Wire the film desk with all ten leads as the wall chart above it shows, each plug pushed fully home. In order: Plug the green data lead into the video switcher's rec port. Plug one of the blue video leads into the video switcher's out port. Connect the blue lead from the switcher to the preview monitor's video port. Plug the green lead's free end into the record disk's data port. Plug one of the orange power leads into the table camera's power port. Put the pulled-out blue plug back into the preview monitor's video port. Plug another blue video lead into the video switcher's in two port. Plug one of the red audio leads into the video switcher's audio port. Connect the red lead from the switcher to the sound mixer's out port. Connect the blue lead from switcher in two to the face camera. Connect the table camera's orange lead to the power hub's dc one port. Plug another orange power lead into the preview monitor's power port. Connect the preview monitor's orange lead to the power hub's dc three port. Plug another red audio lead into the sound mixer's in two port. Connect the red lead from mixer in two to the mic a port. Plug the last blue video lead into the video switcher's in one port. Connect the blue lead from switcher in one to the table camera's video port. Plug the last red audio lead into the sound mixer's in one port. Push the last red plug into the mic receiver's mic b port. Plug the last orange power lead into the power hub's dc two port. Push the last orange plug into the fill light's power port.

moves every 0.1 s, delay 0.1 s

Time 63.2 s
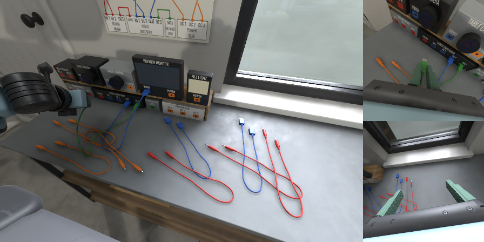C546 R610542290510571570599500485110e640535192 L420581351492571570599500512015e361542269 E517546

L549483475499510500500
L549484476500510500500
L550486478500511500500e517504528
L552491482499513500500
L554497488499514500500
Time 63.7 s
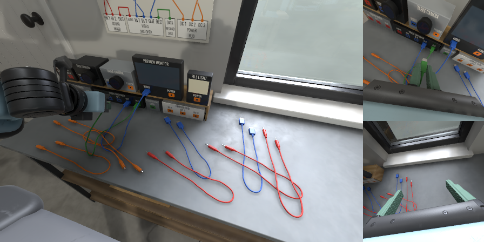C546 R610542290510571570599500485110e640535192 L450573338508571570599500488015e370544282 E517546

L554509499500514500500
L549520510500512500500
L538529521500509499500
L528534529500506499500e518517513
L518537534500504499500e516514509
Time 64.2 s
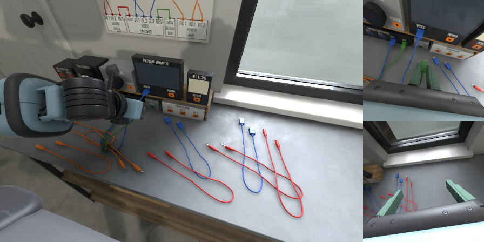C546 R610542290510571570599500485110e640535192 L470584346520572567596500472015e384554296 E517546

L509536535e511513505
L498532531
L490526525
L487518517
L487511510
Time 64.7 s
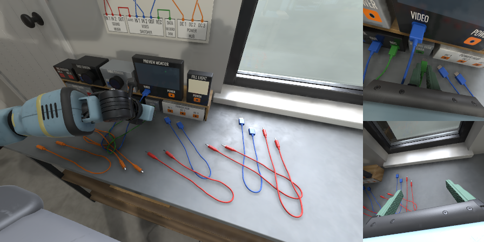C546 R610542290510571570599500485110e640535191 L469600361521571567595500470015e386559296 E517546

L492505504
hold
hold
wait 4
L500500501
L500499503
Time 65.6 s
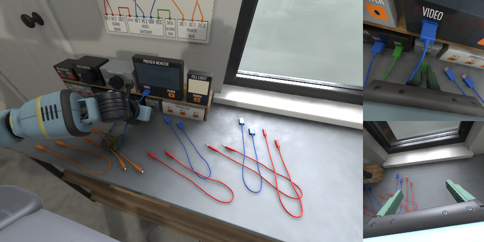C546 R610542290510571570599500485110e640535191 L468601362521571567596500470015e385559295 E517546

L500499505
L501499506
L501500506
L501500505
L501500505
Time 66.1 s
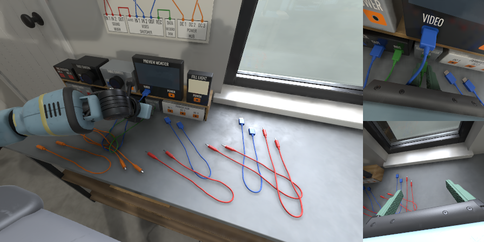C546 R610542290510571570599500485110e640535191 L468601364521571567596500470015e386559296 E517546

L502500505
L502500505
L502500506
L502500507
L502500508
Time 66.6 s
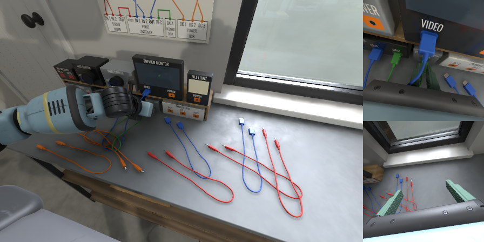C546 R610542290510571570599500485110e640535192 L469601367521572566595500470015e388560298 E517546

L502500509501500500500
L503501511
L503501511
L500501501500500500500
L500501501501500500500
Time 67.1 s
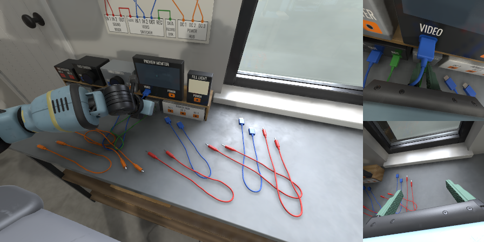C546 R610542290510571570599500485110e640535191 L469601367520572566596500471015e389560298 E517546

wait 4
L500500500
hold
hold
hold
L500500500500500500512
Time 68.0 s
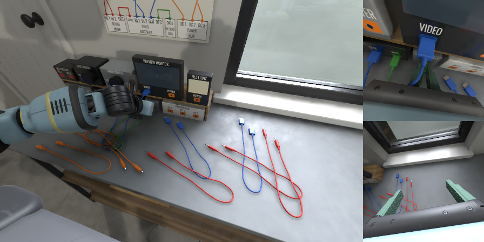C546 R610542290510571570599500485110e640535191 L469601367520572567596500471015e389560298 E517546

hold
hold
hold
hold
L497492493
L492481483
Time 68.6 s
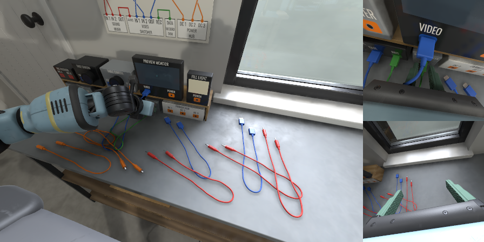C546 R610542290510571570599500485110e640535191 L469600366520572567596500471027e388560297 E517546

L480472477501494500500
L467470477501486500500
L457475484500479499500
L452484492500474499500
L449489497500471500500e489490492
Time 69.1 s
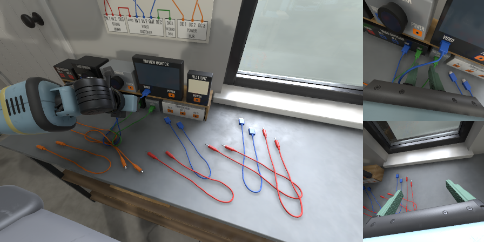C546 R610542290510571570599500485110e640535191 L451586357501571571600499499026e378554291 E517546

L449490498500471500500
L448490498500471500500
L449491497500472500500
L450491497500472500500
L450491496500471501500
